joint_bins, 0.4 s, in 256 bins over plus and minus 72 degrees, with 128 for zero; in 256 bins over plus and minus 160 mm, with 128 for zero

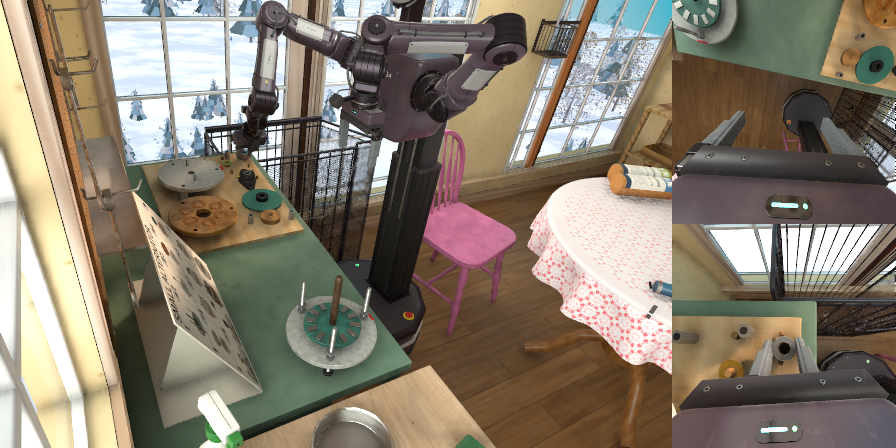R joints 113 26 -145 105 -71 0 70, 446 -321 32, 0 -49 -87, -100 1 0, 31. L joints -16 139 33 110 -78 47 137, 426 284 323, 0 0 -100, 0 -100 0, 110. Torso joints 749. Base. Camera 1107 1092 836, -51 -64 -57, -82 56 11

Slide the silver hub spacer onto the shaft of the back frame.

129 128 128 128 127 128 128 0 128 128 128 128 128 128 128 255 128 128 128 128
